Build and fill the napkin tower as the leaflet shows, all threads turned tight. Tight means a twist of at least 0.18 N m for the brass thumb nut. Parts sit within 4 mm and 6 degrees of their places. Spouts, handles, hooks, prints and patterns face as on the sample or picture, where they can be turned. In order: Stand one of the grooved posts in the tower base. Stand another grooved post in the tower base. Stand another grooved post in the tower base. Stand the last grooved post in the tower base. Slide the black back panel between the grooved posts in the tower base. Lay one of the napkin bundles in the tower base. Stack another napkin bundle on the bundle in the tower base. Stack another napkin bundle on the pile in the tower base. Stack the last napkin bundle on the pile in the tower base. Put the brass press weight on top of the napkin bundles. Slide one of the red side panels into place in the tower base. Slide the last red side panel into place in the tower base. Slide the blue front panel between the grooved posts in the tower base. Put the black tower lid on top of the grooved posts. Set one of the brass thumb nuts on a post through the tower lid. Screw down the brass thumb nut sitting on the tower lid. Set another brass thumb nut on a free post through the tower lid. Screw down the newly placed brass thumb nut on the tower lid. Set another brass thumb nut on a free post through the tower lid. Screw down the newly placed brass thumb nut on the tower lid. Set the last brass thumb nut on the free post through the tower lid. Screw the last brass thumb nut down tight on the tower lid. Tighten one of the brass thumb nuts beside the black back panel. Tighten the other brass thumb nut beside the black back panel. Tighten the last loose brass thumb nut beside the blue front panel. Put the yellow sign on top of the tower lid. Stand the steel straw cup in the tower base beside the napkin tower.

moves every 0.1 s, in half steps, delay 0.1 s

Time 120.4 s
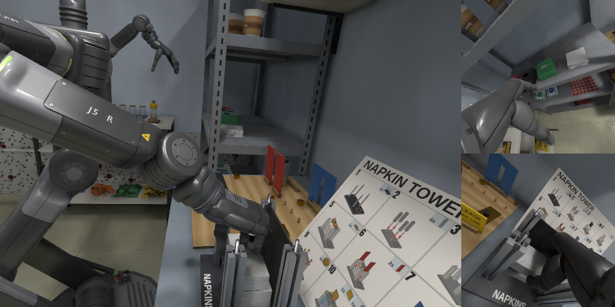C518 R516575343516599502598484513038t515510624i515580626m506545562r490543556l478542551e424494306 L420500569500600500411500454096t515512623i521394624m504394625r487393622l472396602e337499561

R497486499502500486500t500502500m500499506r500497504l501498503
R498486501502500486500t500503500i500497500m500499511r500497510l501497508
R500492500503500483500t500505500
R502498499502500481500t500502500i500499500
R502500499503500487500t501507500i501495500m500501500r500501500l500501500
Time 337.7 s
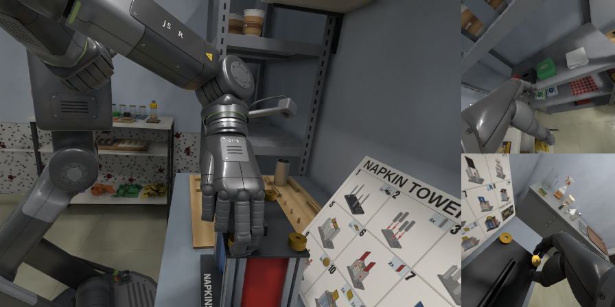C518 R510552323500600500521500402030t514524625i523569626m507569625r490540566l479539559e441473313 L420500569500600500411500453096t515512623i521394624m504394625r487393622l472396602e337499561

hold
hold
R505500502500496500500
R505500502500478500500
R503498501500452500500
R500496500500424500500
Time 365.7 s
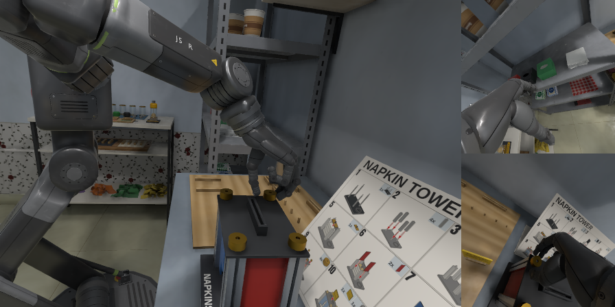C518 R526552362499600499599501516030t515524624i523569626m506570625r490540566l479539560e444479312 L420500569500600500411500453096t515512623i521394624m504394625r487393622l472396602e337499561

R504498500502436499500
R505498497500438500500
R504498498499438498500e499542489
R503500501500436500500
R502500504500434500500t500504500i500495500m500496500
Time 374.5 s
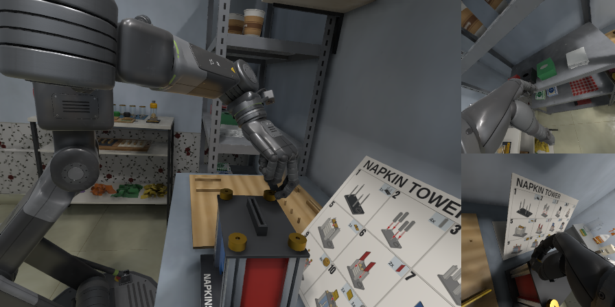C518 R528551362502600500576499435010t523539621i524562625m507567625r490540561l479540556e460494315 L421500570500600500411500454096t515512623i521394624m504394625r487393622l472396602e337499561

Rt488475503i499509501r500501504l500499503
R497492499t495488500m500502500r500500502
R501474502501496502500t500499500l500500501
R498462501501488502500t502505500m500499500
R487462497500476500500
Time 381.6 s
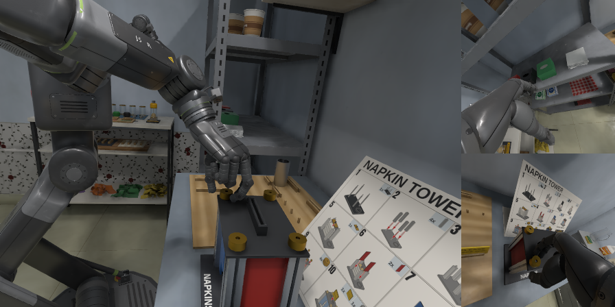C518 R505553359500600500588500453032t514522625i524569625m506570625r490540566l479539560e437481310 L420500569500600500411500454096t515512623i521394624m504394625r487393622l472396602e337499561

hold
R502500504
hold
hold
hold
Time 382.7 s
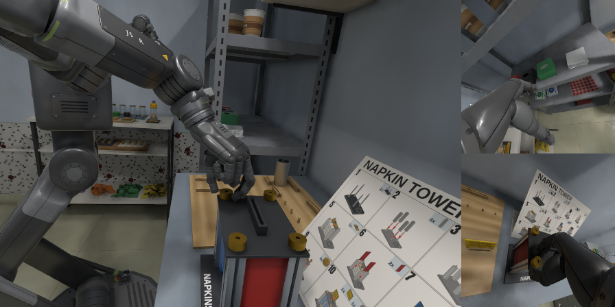C518 R505553359499600500598501482030t515524625i524569625m506570625r490540566l479539560e430477310 L420500569500600500411500454096t515512623i521394624m504394625r487393622l472396602e337499561

R502498499500422500500e460456513
R502498499500430500500
R503500501502438499500
R506500499502446499500
R507498496499452498500e500500500
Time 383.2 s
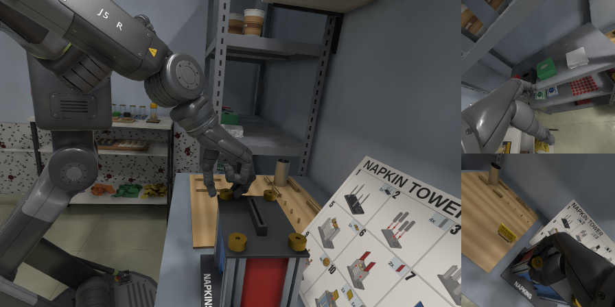C518 R504553359499600500591501541030t515524625i524569625m506570625r490540566l479539560e426464315 L420500570500600500411500454096t515512623i521394624m504394625r487393622l472396602e337499561

R504498498499456498500e485550478
R501500502502452499500
R500500500501442502500
R503500501501426502500t500501500
R504498503500422500500t500506500i500495500m500495500
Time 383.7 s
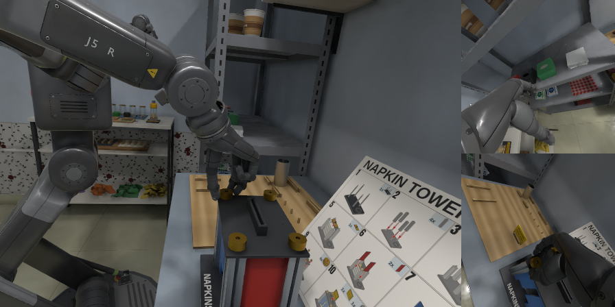C518 R505553359500600500567500574030t515524625i524569625m506570625r490540566l479539560e424476310 L420500569500600500411500454096t515512623i521394624m504394625r487393622l472396602e337499561

R504498503500432500500
R501500502500452500500t500506500i500495500
Rt499500499i500495500m500495500
Ri500495500
Ri500495500m500495500
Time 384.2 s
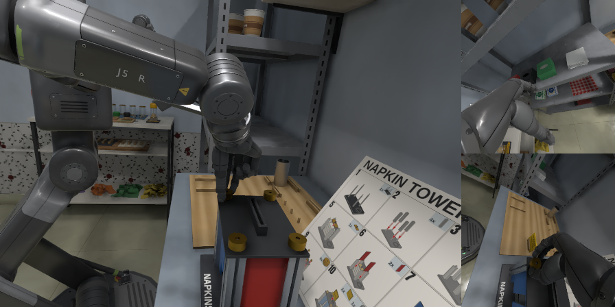C518 R505553359500600501531499595021t515526625i524561626m506563625r490540566l479539560e431488308 L420500569500600500411500454096t515512623i521394624m504394625r487393622l472396602e337499561

R503500501498518501500t500501500i500494500m500501500
R503500501498544501500t501507499i499497499m500497499
R500500500497566499500t502519495i498494497m499493496r500500498l500500498
R500500500499580498500t503522493i498492496m499490496r500500497l501500497
R502498499500574500500t504520494i498491496
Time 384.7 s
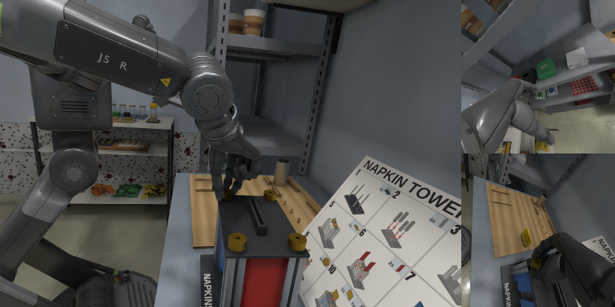C518 R504553359499600499561501579017t514529624i524559625m506563625r490540565l479539559e427483308 L420500569500600500411500453096t515512623i521394624m504394625r487393622l472396602e337499561

R504498498500560500500t503521493i498489496m500487495r500500497l501501497
R505498497499550498500t505522492i498488496m499484493r500500497
R505498497499544498500t506525491m499482492l500500498e516430532
R504498498500544500500t508526491r500500497l500500498e504476512
R503500496500552500500t510526491l500500498
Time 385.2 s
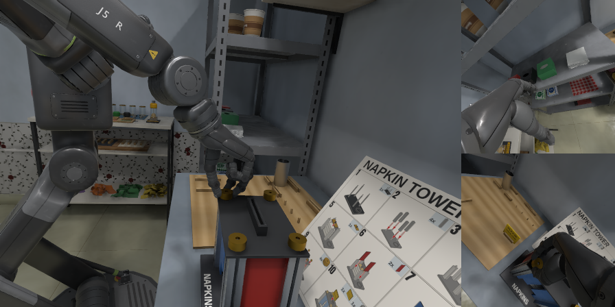C518 R504553360500600500592501539014t509530623i523554624m507564626r490540560l479540555e427463315 L420500570500600500411500453096t515512623i521394624m504394625r487393622l472396602e337499561

R504500494500558500500t512526491i498493497r500501497l500501498
R504498494500566500500t514526490m497480491l500501498
R504498494498570501500
R505500488498568501500t505520492m497479490r499501499l500501498
R501502484498564501500t497510496i499494498m499483493
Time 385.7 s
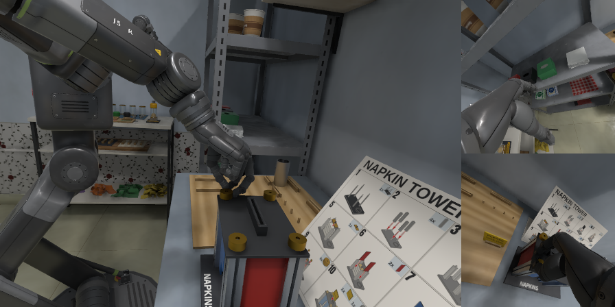C518 R506552361501600501599499486000t521547618i523553624m506563626r490541557l478541552e430474311 L420500570500600500412500453096t515512623i521394624m504394625r487393622l472396602e337499561

R494502487498560501500t497509496i498490496m500483492
R490502489497554504500t496511496i498489496m500483493r500501499
R490502489497532504500t497512495i498488495
R490504489497514504500r500501499
R488504490t498513494i498487495m498481492
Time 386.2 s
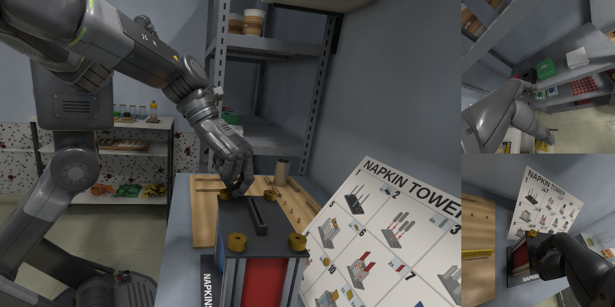C518 R507552361502600501589499454000t521546620i523554624m508562626r490543556l478542551e438480310 L421500570500600500411500453096t515512623i521394624m504394625r487393622l472396602e337499561

hold
Ri497487495
Rt497510495i497490495m496483492r500500501l500500501
Rt495497501i499501499m497493496r500499504l500500503
Rt494482504i501510501m498505498r500498508l501498507
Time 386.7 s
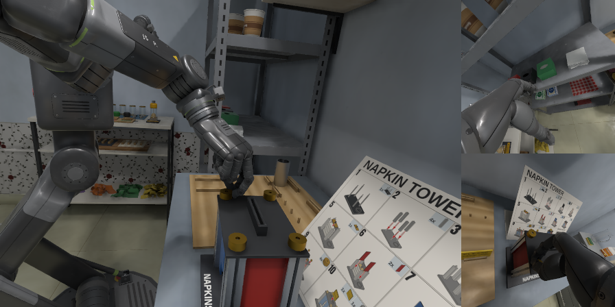C518 R507552361502600501588498453000t521545620i523555625m508562627r490542557l478542552e439480310 L421500570500600500411500453096t515512623i521394624m504394625r487393622l472396602e337499561

Rt494477504i501513500m499509498r500499506l501498504
R489506492500500504500t492474505i500514501m499509499l500499502
R492506493t491476503i500509500m499507499r500500502l500500502
Rt497493501m499502500r500500502
Rt500501500
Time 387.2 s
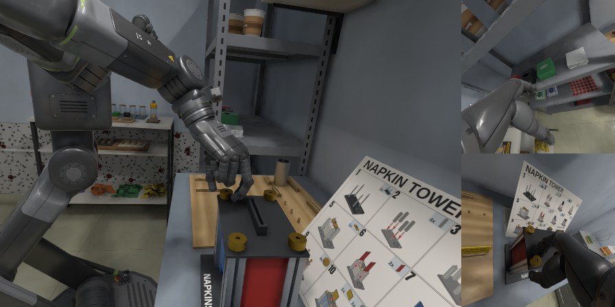C518 R504553359500600500588500453040t513517625i524571625m506573625r490541564l478540558e437479310 L420500569500600500411500454096t515512623i521394624m504394625r487393622l472396602e337499561

Rt501505500m500498501r500500501l500500501
Rt501504500m500499500r500499501
hold
Rl501499501
hold
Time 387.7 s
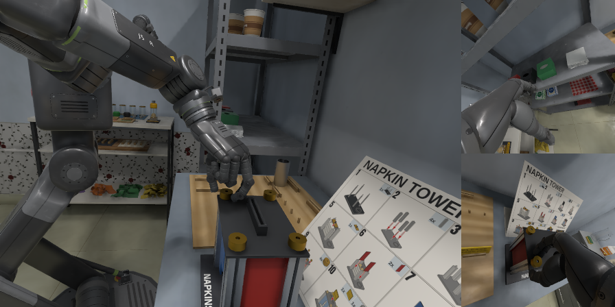C518 R505553359500600500588500453034t514522625i524571625m506572625r490540566l478540559e438479310 L420500569500600500411500454096t515512623i521394624m504394625r487393622l472396602e337499561

hold
R502500499
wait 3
R501498497500484500500t501503499i500499500
R501498493500466500500t501509498i500497499m500497499r500500499l500500499
R501498493500446500500t500505500i500495500m500496500r500500501l500500501
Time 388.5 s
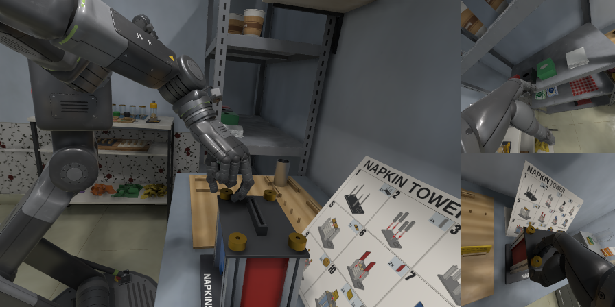C518 R505553359500600500590500457033t515523625i524571625m506572625r490540566l479539559e436478310 L420500569500600500411500453096t515512623i521394624m504394625r487393622l472396602e337499561

R501500497500436500500r500500501
R502500499500456500500t500501501i500497501m500496501l500500501
R503500501500482500500t500503500i500501500m500496500
Rt500504500m500495500r500500499
Rt500504500m500499500
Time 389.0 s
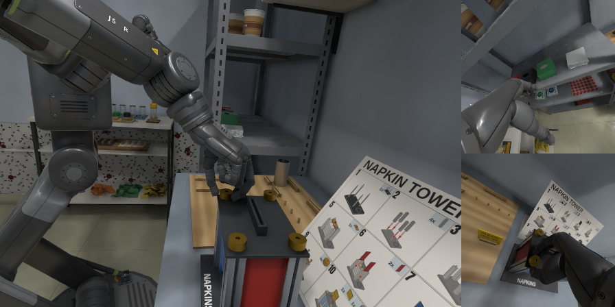C518 R504553358500600500600500494022t515530624i524568626m506566625r490540567l479539560e427471312 L420500569500600500411500453096t515512623i521394624m504394625r487393622l472396602e337499561

R501498502500502500500t500503499i500497499m500498499
R501500502500504500500t501512496i499492498m500494497r500500498l500500498
R503500501500516500500t502520492i498488497m500489495r500500497l501500497
R503500501500530500500t502518494i498490498m500490496r500500497
R503498501500538500500r500500497l501501497
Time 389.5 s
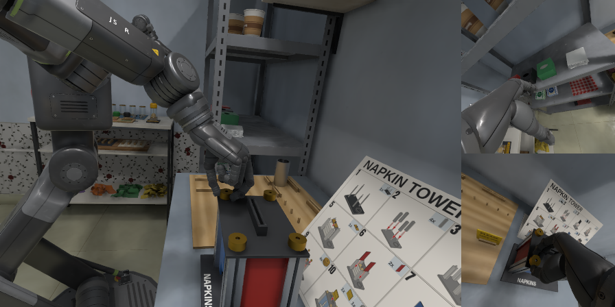C518 R504553358500600500599500486017t515533624i524566625m506564625r490540564l479539558e429473311 L420500569500600500411500454096t515512623i521394624m504394625r487393622l472396602e337499561

R503498501500540500500r500500497
R503498501500540500500t505519493i498490497m499490496r500500497l501500498
R502498499498538501500t506522492i498489497m499489496r500500497l500500498
R503498501498524501500t507525490i498487496m499489496l500500498
Rr500501497l500500498
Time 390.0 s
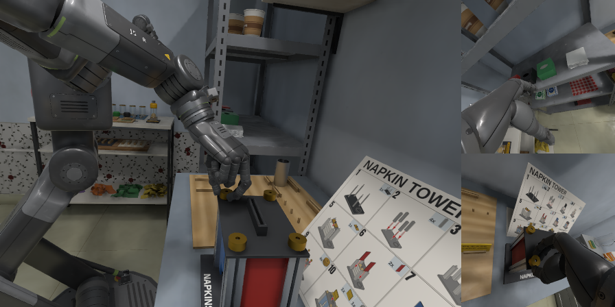C518 R504553358500600500589500454015t512533623i524565625m506562624r490540560l479540554e437478310 L420500569500600500411500454096t515512623i521394624m504394625r487393622l472396602e337499561

Rt508526490i498486496m500489496l500501498
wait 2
Rt509526489r499501499l500501499
Rt507520493i498490497m499492497r500501499
Rt502507498i499497499m500497499r500501500
Rt500499500i500501500m500501500r500499501l500499501
Rt500499500i500501500m500501500
R501500502500502500500t501499500i500502500m500502500
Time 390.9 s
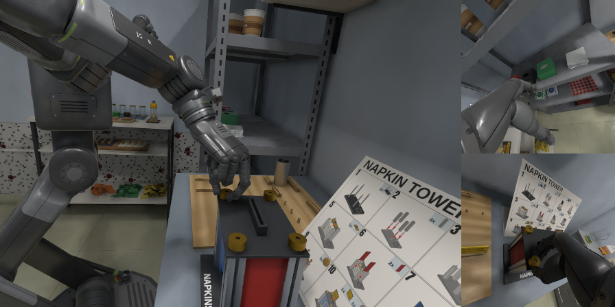C518 R505553358500600500588500453018t511531624i524566625m506563625r490541557l478541552e437478310 L420500569500600500411500453096t515512623i521394624m504394625r487393622l472396602e337499561

Rt501498500i500502500m500502500
Rt501493500i500505500m500506500r500500501l501500501
Rt502492500i500506500m500508500r500500503l501499504
Rt502494500i500503500m500506500r500499504
Rt502497500r500500506l500500502
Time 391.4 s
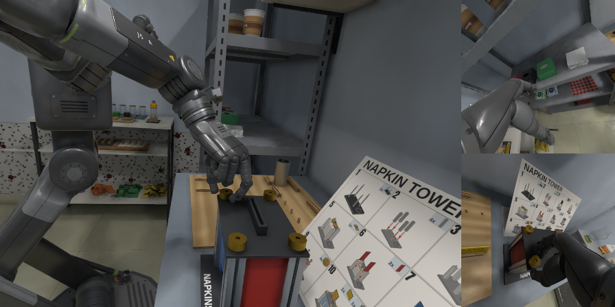C518 R504553358500600500588500452033t513523624i524572625m506571625r490540560l479539555e437479310 L420500569500600500411500453096t515512623i521394624m504394625r487393622l472396602e337499561

Rl500500502
Rr500501503
R503500501500492500500t501501500i500499500r500500502l501499503
R503498501500478500500t501508499i499496499m500497499r500500501
R503498501500452500500t501501501i500498500m500499501r500500501
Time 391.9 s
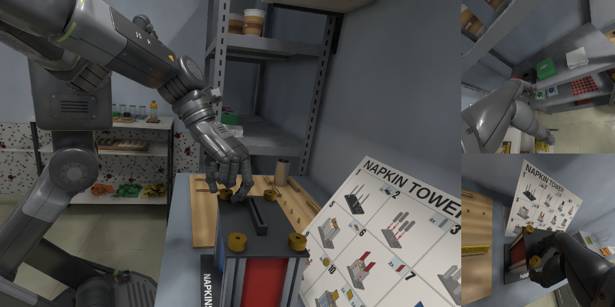C518 R504553358500600500589500455033t514523624i524571625m506571625r490540565l479539558e437478310 L420500569500600500411500454096t515512623i521394624m504394625r487393622l472396602e337499561

R500500500501420502500t501505500i500497500m500498500
R500500500501408502500t501511498i500494499m500494499r500500497l500501498
R502498499502418499500t500503500i500496500m500496500r499500500l500500501e466446521
R503498501502432499500t499502501i500501500m500499501r500500501l500500501
R504498500501454497500t500503499i499497499m500499499r500500501l500500501
